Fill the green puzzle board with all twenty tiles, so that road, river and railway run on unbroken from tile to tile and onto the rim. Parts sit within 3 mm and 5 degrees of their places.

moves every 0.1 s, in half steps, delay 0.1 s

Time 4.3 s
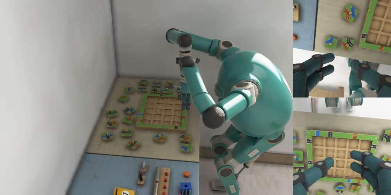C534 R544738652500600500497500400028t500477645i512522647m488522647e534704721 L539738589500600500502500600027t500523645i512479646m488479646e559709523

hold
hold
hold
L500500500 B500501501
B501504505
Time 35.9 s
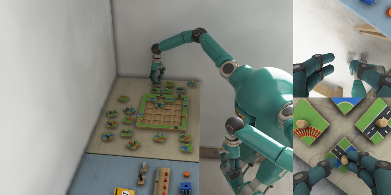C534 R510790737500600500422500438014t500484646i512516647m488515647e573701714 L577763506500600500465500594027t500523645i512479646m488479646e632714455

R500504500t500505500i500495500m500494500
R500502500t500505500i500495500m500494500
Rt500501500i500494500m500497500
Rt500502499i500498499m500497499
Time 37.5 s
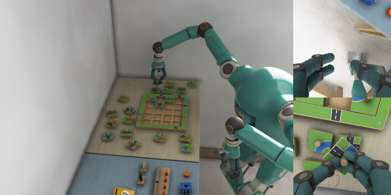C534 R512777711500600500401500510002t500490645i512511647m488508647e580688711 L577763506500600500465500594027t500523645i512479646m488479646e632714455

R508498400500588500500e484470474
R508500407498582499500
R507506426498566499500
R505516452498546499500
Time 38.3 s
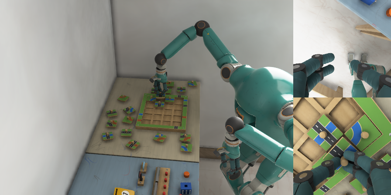C534 R514783685501600500436500577002t500490645i512511647m488508647e574687708 L577763506500600500465500594027t500523645i512479646m488479646e632714455

hold
hold
hold
hold
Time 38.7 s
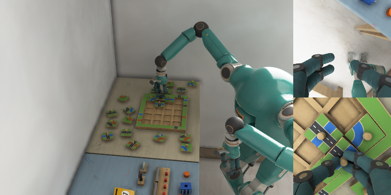C534 R514785685500600500436501577003t500489646i512510647m488508647e573689708 L577763506500600500465500594027t500523645i512479646m488479646e632714455

R500500500502506504500
R500502500504512505500
R501506498503510502500
R501510498
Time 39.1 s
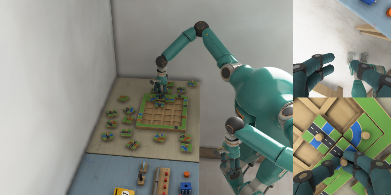C534 R514785685498600502441498581003t500489646i512510647m488508647e573688708 L577763506500600500465500594027t500523645i512479646m488479646e632714455

R500512500
R500512500
R500514500
R500514500
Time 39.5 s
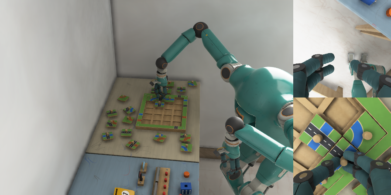C534 R514788685498600502441498581003t500489646i512510647m488508647e573689708 L577763506500600500465500594027t500523645i512479646m488479646e632714455

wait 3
R500502500i500499500
Rt500501500i500499500m500499500
R500500500t500498500i500502500m500502500
R500494500t500497500i500503500m500503500
R500478500t500496500i500505500m500505500
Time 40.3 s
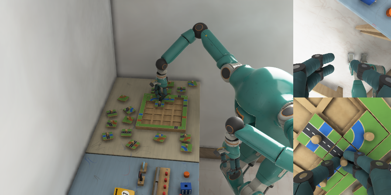C534 R514789685498600502441498581003t500488646i512510647m488508647e572690709 L577763506500600500465500594027t500523645i512479646m488479646e632714455

R499462504500498500500t500492500i500508500m500510500
R496456516500488500500t500491500i500509500m500512500
R492460536498476499500m500509500
R485476566498456499500
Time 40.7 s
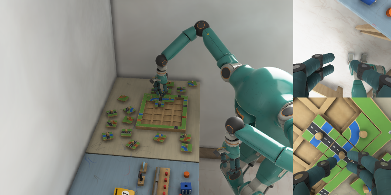C534 R513781687498600502436498577023t500479646i512519647m488519647e576685707 L577763506500600500465500594027t500523645i512479646m488479646e632714455

R478494592498438499500
R478510602500432497500
R479520594501434498500
R485526568500450500500
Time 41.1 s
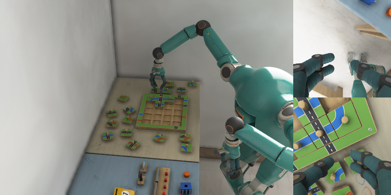C534 R509781706500600500410500543027t500477646i512522647m488522647e575689710 L577763506500600500465500594027t500523645i512479646m488479646e632714455

R491528543500468500500
R496518519
R498506506502496501500
hold
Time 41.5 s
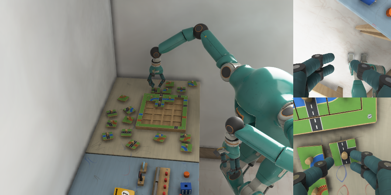C534 R508785714500600500403500524027t500477646i512522647m488522647e574693711 L577763506500600500465500594027t500523645i512479646m488479646e632714455

hold
R500512500t500506500i500494500m500495500
R501524498
R501528498t500506500i500494500m500495500
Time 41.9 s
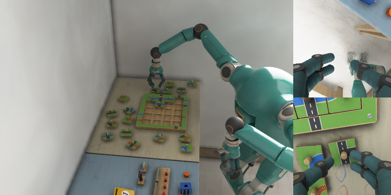C534 R508786714500600500403500524025t500478646i512521647m488521647e573693711 L577763506500600500465500594027t500523645i512479646m488479646e632714455

R498520499t500506500i500494500m500494500
R500512500t500506500i500494500m500494500
R500506500t500506500i500494500m500494500
R500504500t500506500i500494500m500494500
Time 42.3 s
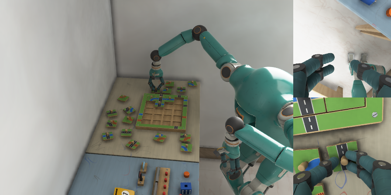C534 R508791714500600500403500524008t500487646i512512647m488513647e572695711 L577763506500600500465500594027t500523645i512479646m488479646e632714455

Rt500506500i500494500m500494500
Rt500502499i500498499m500498499
Rt500503498i500498498
R500500500
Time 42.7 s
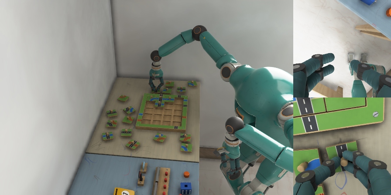C534 R508791714500600500403500524003t500490646i512509647m488510647e572696711 L577763506500600500465500594027t500523645i512479646m488479646e632714455

R500496500m500498499
R500484500
R500470497
R506458485
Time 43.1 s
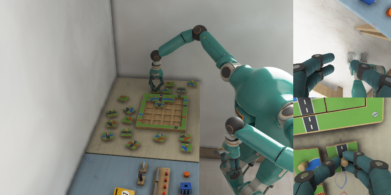C534 R508789714500600500403500524002t500490646i512509647m488511647e573694711 L577763506500600500465500594027t500523645i512479646m488479646e632714455

R515452469
R528456444500502500500
R540464420
R550478403498504499500
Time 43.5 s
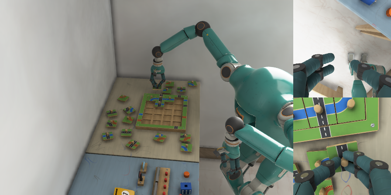C534 R512779705499600500403499525002t500490646i512509647m488511647e578684708 L577763506500600500465500594027t500523645i512479646m488479646e632714455

R555488392498504499500
R556496388
R556498388498504499500
R556500388
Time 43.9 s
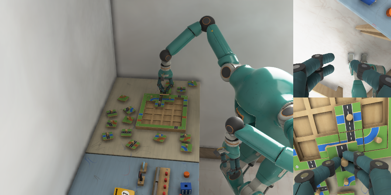C534 R524777681499600500404499527002t500490646i512509647m488511647e581678705 L577763506500600500465500594027t500523645i512479646m488479646e632714455

R555500389498504499500
R551500399
R542502417498504499500
R530510441
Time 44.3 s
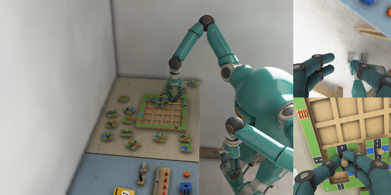C534 R535777659500600500404499529002t500490646i512509647m488511647e578678703 L577763506500600500465500594027t500523645i512479646m488479646e632714455

R517522463
R507534483
R504538495
R501526498
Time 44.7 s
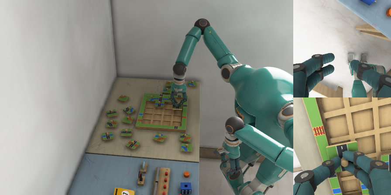C534 R538782652500600500405500530002t500490646i512509647m488511647e573684705 L577763506500600500465500594027t500523645i512479646m488479646e632714455

hold
hold
hold
R502506501503498502500
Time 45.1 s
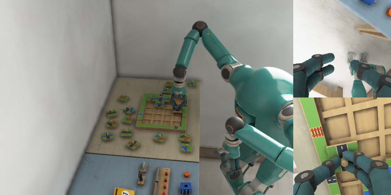C534 R538785652500600500405500530002t500490646i512509647m488511647e572687706 L577763506500600500465500594027t500523645i512479646m488479646e632714455

R503512500506496505500
R503514500505498504500
R500516500
R500516500
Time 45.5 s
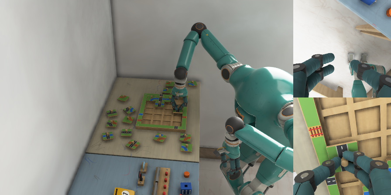C534 R539787652498600503404497528002t500490646i512509647m488511647e570690707 L577763506500600500465500594027t500523645i512479646m488479646e632714455

R500514500
R502508501
hold
hold
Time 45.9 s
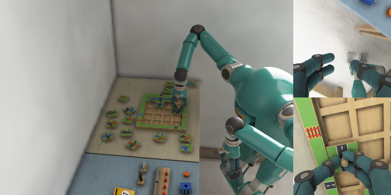C534 R539790652497600503404497528002t500491646i512509646m488510647e569693708 L577763506500600500465500594027t500523645i512479646m488479646e632714455

R500504500t500501499i500499500m500499499
Rt500499500i500499500m500499500
R502502501t500498500i500502500m500502500
R502494501t500497500i500503500m500503500
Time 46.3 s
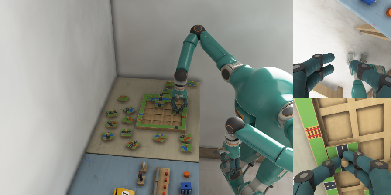C534 R539790652497600503404497528002t500490645i512509647m488511647e569693708 L577763506500600500465500594027t500523645i512479646m488479646e632714455

R500478500t500496500i500505500m500504500
R498462503t500492500i500509500m500508500
R496454516500498500500t500490500i500510500m500509500
R492456536498496499500i500507500
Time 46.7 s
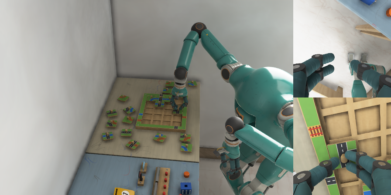C534 R539784653498600503404497528016t500484645i512516646m488517647e573683704 L577763506500600500465500594027t500523645i512479646m488479646e632714455

R484474567497494498500m500503500
R479492598497492498500
R475500620497490498500
R471500632498488499500
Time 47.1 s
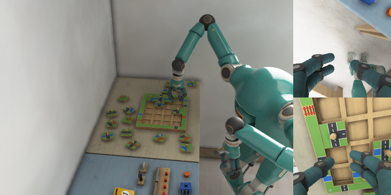C534 R535780669499600501403499524026t500478645i512521647m488521647e584674703 L577763506500600500465500594027t500523645i512479646m488479646e632714455

R471500637501488498500
R473502633501488498500
R477510621503488500500
R481518602502490501500
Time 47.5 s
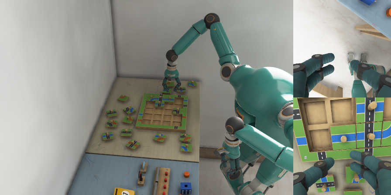C534 R530779695500600499401500517026t500478645i512521647m488521647e587675705 L577763506500600500465500594027t500523645i512479646m488479646e632714455

R485526573502492501500
R490530545
R496520519
hold
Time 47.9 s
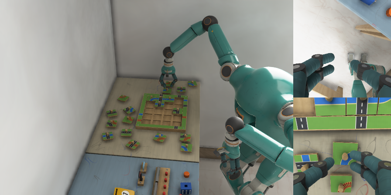C534 R527785712500600500401500512026t500478645i512521647m488521647e585681709 L577763506500600500465500594027t500523645i512479646m488479646e632714455

hold
hold
R498512499t500503500i500496500m500496500
R498524499t500504500i500495500m500495500
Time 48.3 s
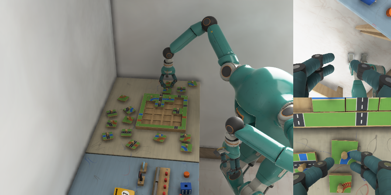C534 R527785712500600500401500512026t500478645i512521647m488521647e585681709 L577763506500600500465500594027t500523645i512479646m488479646e632714455

R498526499t500504500i500495500m500495500
R498520499t500504500i500495500m500495500
R500512500t500504500i500495500m500495500
R500506500t500504500i500495500m500495500
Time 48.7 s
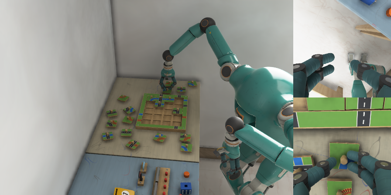C534 R526790712500600500401500512015t500483645i512515647m488515647e582684710 L577763506500600500465500594027t500523645i512479646m488479646e632714455

R500504500t500504500i500495500m500494500
Rt500504500i500495500m500494500
Rt500504500i500495500m500494500
Rt500504501i500495500m500494500
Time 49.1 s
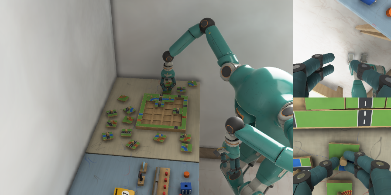C534 R526791712500600500401500512005t500487645i512510647m488510647e582684710 L577763506500600500465500594027t500523645i512479646m488479646e632714455

Rt500502499i500498499m500498499
R500496500
R500484500
R498470499500502500500
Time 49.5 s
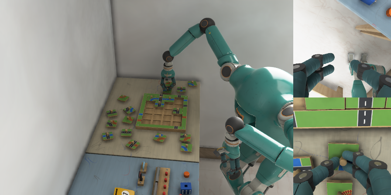C534 R526790712500600500401500512003t500488645i512509647m488508647e583683709 L577763506500600500465500594027t500523645i512479646m488479646e632714455

R486458492500512500500
R467452484500526500500
R445458470500548500500
R428468456498568499500
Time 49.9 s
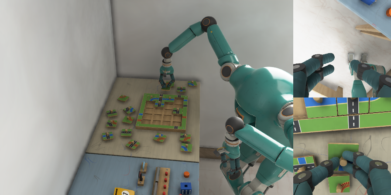C534 R523782710500600500402499521003t500488645i512509647m488508647e584681709 L577763506500600500465500594027t500523645i512479646m488479646e632714455

R424480441500582497500
R425488429501590498500
R436496417500594500500
R447500410500592500500
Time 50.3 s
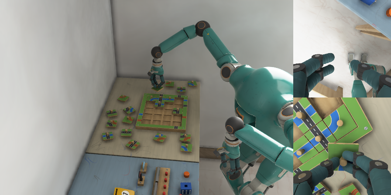C534 R505777696501600500436500577003t500488645i512509647m488508647e572693710 L577763506500600500465500594027t500523645i512479646m488479646e632714455

R461500408502586501500
R473500411502578501500
R483506428500560500500
R492518453500538500500
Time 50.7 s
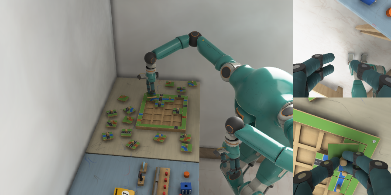C534 R498777677500600500491500600003t500488645i512509647m488508647e562710710 L577763506500600500465500594027t500523645i512479646m488479646e632714455

R498530476500520500500
R501540491
R501532498
R500516500
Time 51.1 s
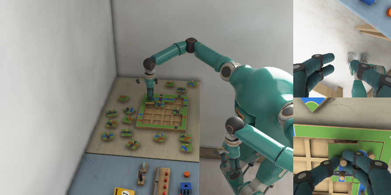C534 R497784672500600500504500600003t500488645i512509647m488508647e560716710 L577763506500600500465500594027t500523645i512479646m488479646e632714455

hold
hold
R499500502503504502500
R500500503506506505500
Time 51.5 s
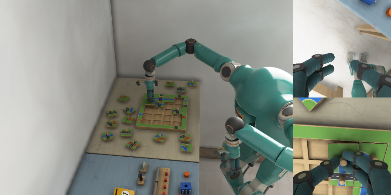C534 R497785673500600500504500600003t500488645i512509647m488508647e560716710 L577763506500600500465500594027t500523645i512479646m488479646e632714455

R502504501505504504500
R500510500
R500512500
R500512500
